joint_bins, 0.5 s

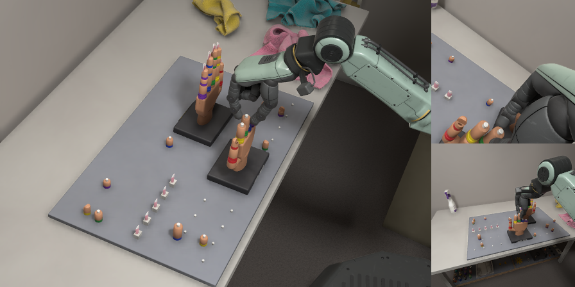R joints 0 -6 126 -8 -81 14, 520 -10 180, 5 2 -100, 96 -26 4, 6, tips 19 38 148, 21 73 150, 8 54 76, -14 51 67. Torso joints 660. Base. Camera 524 1120 1154, 3 -73 -69, -98 -14 10

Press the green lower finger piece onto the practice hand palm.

128 130 131 128 123 127 25 129 124 128 128 133 128 128 126 131 128 127 132 128 128 128 128
